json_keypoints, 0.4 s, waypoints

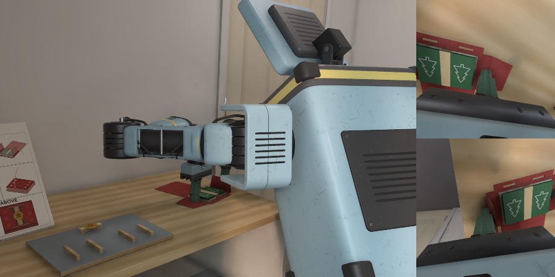R 573 87 15, -10 14 -99, -58 79 17, 0. L 472 228 14, 1 1 -100, -59 81 0, 0. Base. Camera -724 651 450, 92 -35 -18, -35 -94 4
{"right": {"points": [585.3, 70.0, 133.4, 579.3, 78.7, 13.4, 567.6, 94.6, 16.8]}, "left": {"points": [471.3, 227.2, 133.8, 466.0, 236.2, 13.8, 477.7, 220.0, 13.7]}, "base": [0.0, 0.0, 0.000]}

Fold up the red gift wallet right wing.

{"right": {"points": [589.2, 65.0, 138.1, 575.0, 84.9, 20.2, 563.6, 100.4, 25.9]}, "left": {"points": [471.9, 226.8, 126.8, 466.6, 235.5, 6.8, 478.2, 218.8, 6.8]}}
